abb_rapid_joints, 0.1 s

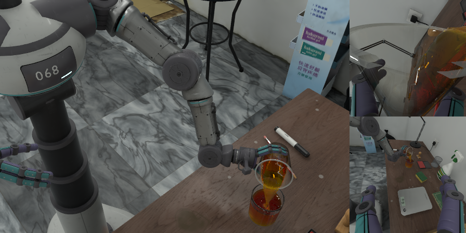R joints 144 72 40 124 -30 -34 19, 315 -129 406, 29 84 -46, 95 -19 25, 83, tips 0 -50 96, 8 49 97, -8 49 97. L joints 66 23 34 48 5 72 -8, 471 364 137, 78 63 -4, 14 -23 -96, 60, tips 0 37 96, 8 -36 98, -8 -34 97. Torso joints 420. Camera 721 -207 864, -53 47 -71, 66 75 0
T_ROB_R: MoveAbsJ [144.1,72.4,39.9,123.7,-30.4,-33.7,19.4], vmax, fine, tool0;
T_ROB_R: g_MoveTo 83.2;
T_ROB_R: Set_thumb [0.0,-49.8,96.1];
T_ROB_R: Set_index [7.6,49.0,96.9];
T_ROB_R: Set_middle [-7.6,49.0,96.9];
T_ROB_L: MoveAbsJ [66.2,23.4,33.8,48.5,5.0,71.7,-8.1], vmax, fine, tool0;
T_ROB_L: g_MoveTo 60.4;
T_ROB_L: Set_thumb [0.0,36.9,96.0];
T_ROB_L: Set_index [7.6,-35.5,97.7];
T_ROB_L: Set_middle [-7.6,-34.0,96.8];
Set_torso [419.6];

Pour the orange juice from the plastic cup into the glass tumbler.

T_ROB_L: MoveAbsJ [66.7,23.3,33.3,48.9,5.5,72.0,-10.2], vmax, fine, tool0;
T_ROB_L: g_MoveTo 45.9;
T_ROB_L: Set_thumb [0.0,17.9,95.6];
T_ROB_L: Set_index [7.6,-23.3,98.1];
T_ROB_L: Set_middle [-7.6,-14.6,94.9];
